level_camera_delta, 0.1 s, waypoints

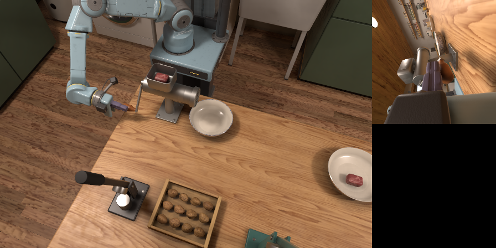R -234 872 613, 94 11 -33, -10 99 4, 0. Base. Camera 959, 0 85 53, 100 0 0

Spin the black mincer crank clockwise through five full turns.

R520555557499500501500 B500501500
